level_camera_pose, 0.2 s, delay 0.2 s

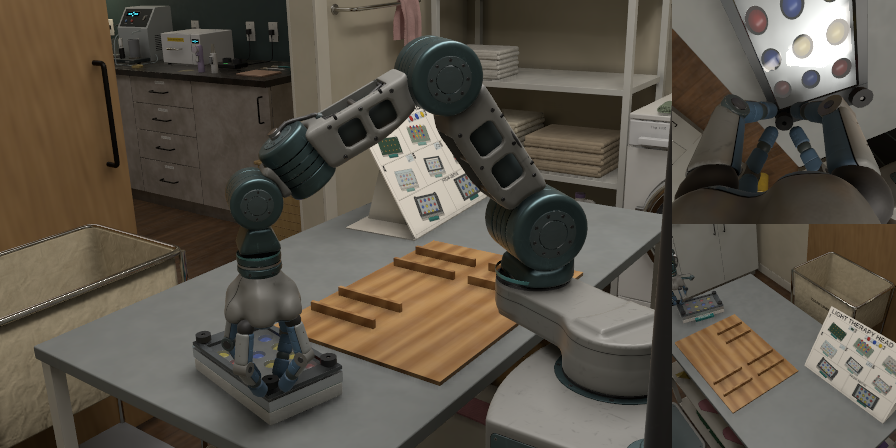R -121 562 1013, 0 100 0, 89 0 -46, 31, tips 0 -26 157, 25 0 157, 0 25 157, -25 0 157. Base. Camera 634, -2 32 95, 100 5 0
R470640503500600500589500454031t500500500i500500500m500500500r500500500 B500500500

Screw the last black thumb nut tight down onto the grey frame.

R470640503500600500600500506023t500504500i496500500m500496500r505500500
